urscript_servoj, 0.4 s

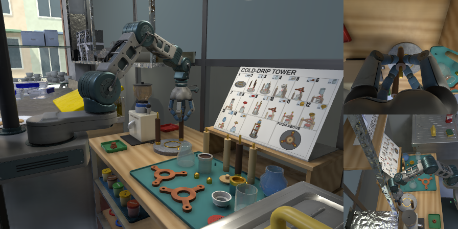R joints 7 -25 37 85 0 59 152, 650 119 902, 0 0 -100, -69 -72 1, 20, tips 0 -20 155, 20 0 155, 0 19 155, -19 0 155. Torso joints 584. Base. Camera 19 -871 1192, 49 84 -23, 86 -50 0
servoj([0.1161, -0.4315, 0.6433, 1.4818, 0.0032, 1.0218, 2.6449])
rq_move(223)
set_thumb([0.000, -0.020, 0.155])
set_index([0.020, 0.000, 0.155])
set_middle([0.000, 0.019, 0.155])
set_ring([-0.019, 0.000, 0.155])
set_torso([0.584])
set_base([0.000, 0.000, 0.0000])

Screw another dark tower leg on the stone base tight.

servoj([0.1150, -0.4311, 0.6452, 1.4771, 0.0021, 1.0232, 2.6451])
rq_move(207)
set_thumb([0.000, -0.026, 0.155])
set_index([0.026, 0.000, 0.155])
set_middle([0.000, 0.024, 0.155])
set_ring([-0.024, 0.000, 0.155])
set_base([0.000, 0.000, -0.0003])
